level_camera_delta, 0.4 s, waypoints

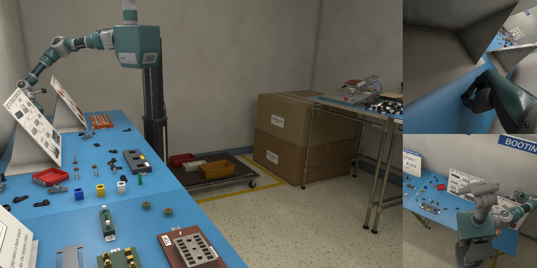R -925 470 1669, -3 100 -4, 78 0 -62, 2, tips 15 33 124, 16 56 125, 6 44 74, -10 41 65, -21 39 59. Base. Camera 1389, 0 30 95, 100 -1 0

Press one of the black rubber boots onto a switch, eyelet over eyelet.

R500496501500500500498t501511496i502490496m500500495r500500496l501500496 B500500500
